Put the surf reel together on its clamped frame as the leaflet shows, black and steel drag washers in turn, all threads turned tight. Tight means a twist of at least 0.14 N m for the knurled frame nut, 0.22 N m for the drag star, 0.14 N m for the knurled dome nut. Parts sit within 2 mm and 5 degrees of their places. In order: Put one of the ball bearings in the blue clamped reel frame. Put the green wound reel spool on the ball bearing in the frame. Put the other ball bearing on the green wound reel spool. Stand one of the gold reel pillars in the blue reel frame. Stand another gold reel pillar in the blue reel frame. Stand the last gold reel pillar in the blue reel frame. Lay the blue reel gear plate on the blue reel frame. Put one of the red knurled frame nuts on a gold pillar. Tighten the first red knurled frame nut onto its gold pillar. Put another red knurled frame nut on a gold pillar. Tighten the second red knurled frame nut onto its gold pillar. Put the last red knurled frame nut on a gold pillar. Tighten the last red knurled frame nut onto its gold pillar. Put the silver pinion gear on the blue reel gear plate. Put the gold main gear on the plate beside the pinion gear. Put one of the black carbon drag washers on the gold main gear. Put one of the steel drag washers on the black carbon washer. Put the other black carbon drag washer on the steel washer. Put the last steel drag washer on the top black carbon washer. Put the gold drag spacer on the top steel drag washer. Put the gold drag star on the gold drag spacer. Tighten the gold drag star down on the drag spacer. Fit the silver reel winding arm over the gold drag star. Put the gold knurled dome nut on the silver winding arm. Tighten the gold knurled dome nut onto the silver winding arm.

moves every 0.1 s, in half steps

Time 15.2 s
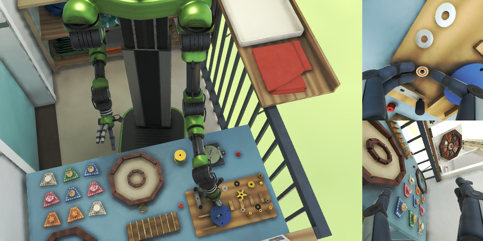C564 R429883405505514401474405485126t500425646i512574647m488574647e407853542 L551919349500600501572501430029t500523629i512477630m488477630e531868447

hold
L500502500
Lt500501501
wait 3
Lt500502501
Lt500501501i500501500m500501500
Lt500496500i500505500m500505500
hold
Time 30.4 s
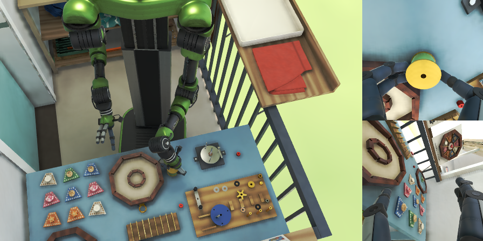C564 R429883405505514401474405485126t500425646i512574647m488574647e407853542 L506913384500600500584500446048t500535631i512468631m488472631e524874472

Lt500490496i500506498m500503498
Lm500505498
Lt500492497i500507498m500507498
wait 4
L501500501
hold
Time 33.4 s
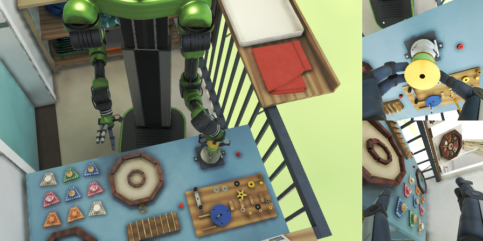C564 R429883405505514401474405485126t500425646i512574647m488574647e407853542 L554883404499600500599501483044t500532629i512469631m488471630e528874479

hold
hold
L500504500
L501510501501500501500
L503514500
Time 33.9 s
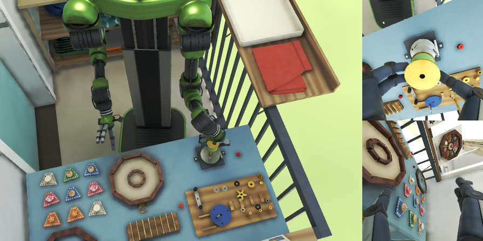C564 R429883405505514401474405485126t500425646i512574647m488574647e407853542 L554883404499600500599501483044t500532629i512469631m488471630e528874479

L503516500503500503500
L503516500
L503516500
L500516500
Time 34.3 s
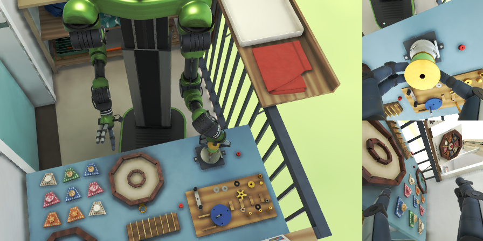C564 R429883405505514401474405485126t500425646i512574647m488574647e407853542 L555886404498600501599502483044t500532629i512469631m488471630e528874480

L500516500
L500512500
L500508500
hold
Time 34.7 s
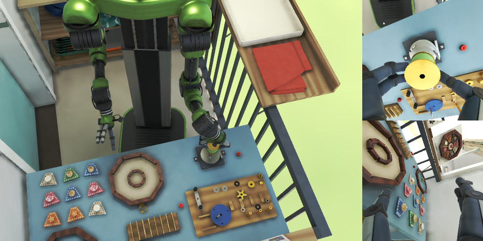C564 R429883405505514401474405485126t500425646i512574647m488574647e407853542 L555887404498600501599502483044t500532629i512469631m488471630e528874481

hold
hold
L500516500
L500532500
L500552503
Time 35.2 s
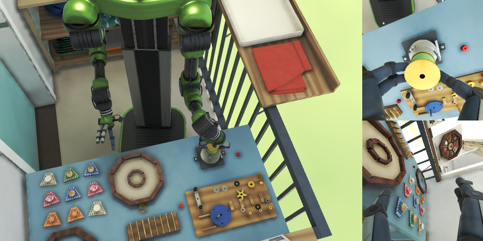C564 R429883405505514401474405485126t500425646i512574647m488574647e407853542 L555890404498600501599502483044t500532629i512469631m488471630e527874482

L500562503
L500570503
L500570500
L500560500t500493498
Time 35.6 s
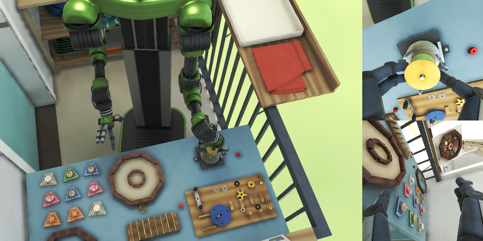C564 R429883405505514401474405485126t500425646i512574647m488574647e407853542 L555901404498600501599502483044t500532629i512469631m488471630e527874486

L500548500
L500530500
hold
hold
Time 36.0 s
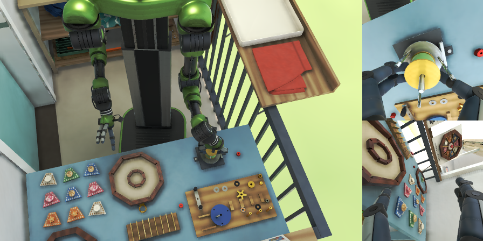C564 R429883405505514401474405485126t500425646i512574647m488574647e407853542 L555905404498600501599502483044t500532629i512469631m488471630e526874488

hold
L500504500t500495498i500505498m500505498
Lt500498500i500502500m500502500
Lt500501500i500499500m500499500
L500504500501500501500t500502502i500498502m500498500
Lt500503504i500496504m500496501
Lt500504506i500495506m500496504
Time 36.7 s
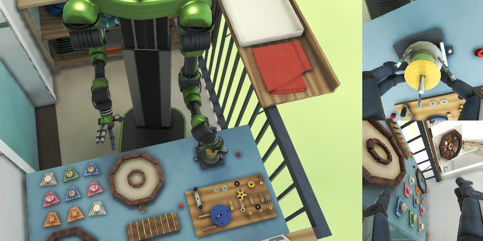C564 R429883405505514401474405485126t500425646i512574647m488574647e407853542 L555906404498600501599503483051t500535632i512466633m488469631e526874488

Lt500507510i500495508m500494509
Lt500505506i500496506m500495507
Lm500495506
hold
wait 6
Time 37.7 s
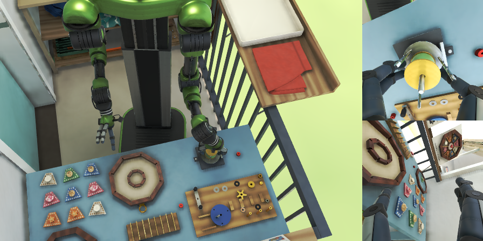C564 R429883405505514401474405485126t500425646i512574647m488574647e407853542 L555906404498600502599503483063t500540639i512461640m488461640e527874488

L501474501t500497500i500502500m500502500
L501444499t500488498i500509499m500509499
L507410487499498499500t500496500i500503500m500503500
L516400471500496500500t500488497i500510498m500510498
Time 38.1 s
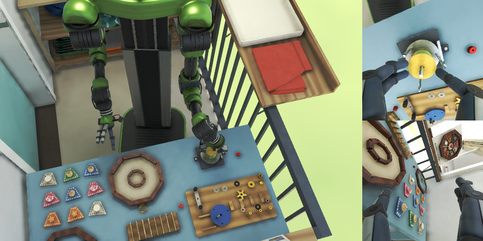C564 R429883405505514401474405485126t500425646i512574647m488574647e407853542 L556896403498600501599502484051t500534638i512465640m488466640e527874485

L532420439500492500500t500482493i500515496m500514496
L547454408500490500500t500480492i500515495m500515495
L559486386500490500500t500510498i500493497m500493497
L566506376500490497500t500511497i500495494m500495494
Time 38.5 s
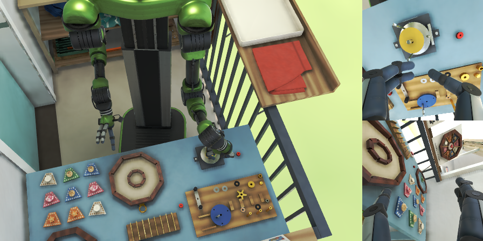C564 R429883405505514401474405485126t500425646i512574647m488574647e407852542 L563889389498600501599502488033t500524633i512474636m488474636e530873468

L567516371500490497500t500518502i500487500m500487500
L567522371499488499500
L567524371497488497500
L567524371497488497500
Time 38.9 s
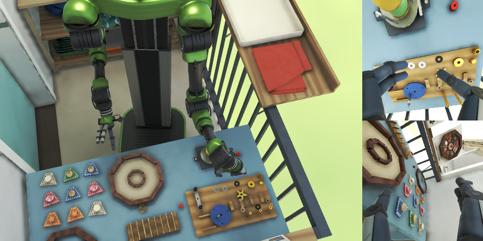C564 R429883405505514401474405485126t500425646i512574647m488574647e407852542 L573892369498600501600502495054t500536634i512465636m488465636e536868449

L567524371497488497500
L567524371497488497500
L567526371497490497500
L564534374497490497500
